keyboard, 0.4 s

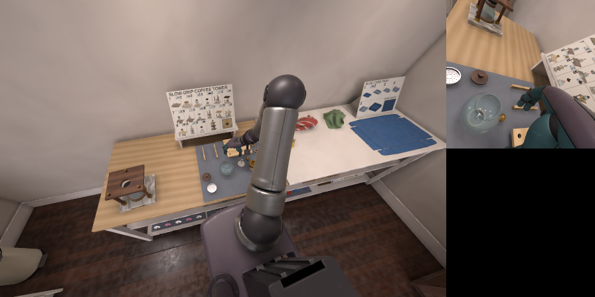R 59 747 520, 0 100 1, -96 0 30, 69, tips 15 5 124, 24 88 125, 6 89 125, -10 40 66, -22 39 60. Base. Camera 919, 0 80 60, 100 0 0

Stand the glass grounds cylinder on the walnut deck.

> d92 f13 w29 e5
